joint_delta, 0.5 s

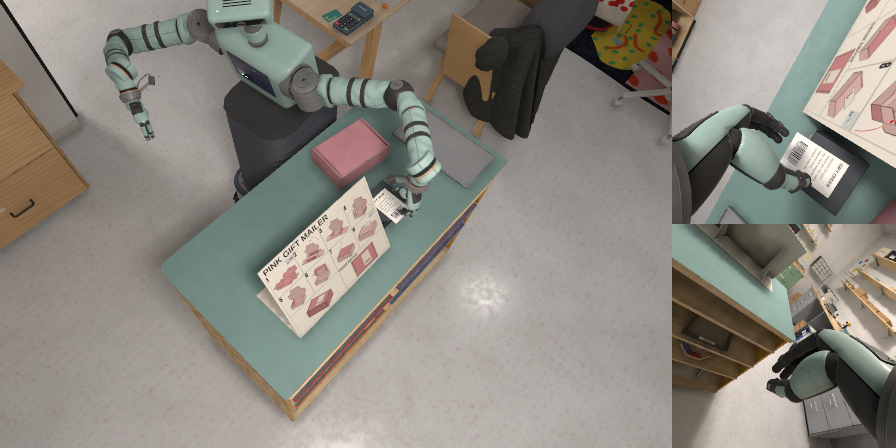R joints 68 62 -30 117 107 -79 26, 510 -111 968, 9 15 -99, 49 85 17, 9, tips 13 29 104, 18 50 105, 4 50 105. L joints 94 134 -87 72 149 -117 69, 233 678 1014, -18 -57 -80, -30 -75 59, 52, tips 12 -7 105, 18 -72 105, 4 -72 105. Torso joints 153. Base. Camera 955 908 2239, -39 -24 -89, -60 80 5

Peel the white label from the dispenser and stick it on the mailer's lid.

R499501501501501500499499t500500500i500500500m500499500 L514417281308607536457501t500500500i500499500m500500500 B500500500
